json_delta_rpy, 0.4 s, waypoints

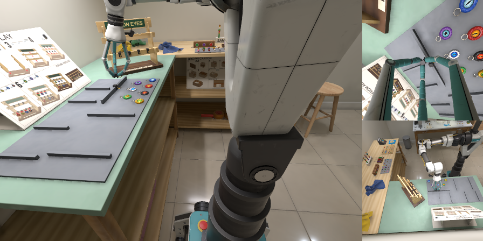R 500 -469 893, 27 0 -96, -48 87 -14, 14, tips 0 -13 199, 12 7 199, -13 7 199. Base. Camera 118 256 1143, 10 -81 -58, -99 -9 -5

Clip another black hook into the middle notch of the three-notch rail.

{"arm": {"position": {"x": 4.5, "y": -116.1, "z": 91.8}, "rotation": {"roll": 2.4, "pitch": 1.0, "yaw": -23.6}, "grip": 0.00, "thumb": {"thumb_x": 0.0, "thumb_y": 3.4, "thumb_z": -1.0}, "index": {"index_x": -3.4, "index_y": -2.1, "index_z": -1.4}, "middle": {"middle_x": 4.9, "middle_y": -2.9, "middle_z": -1.3}}, "base": {"forward": 0.1, "left": 0.1, "turn_left": 0.0}}
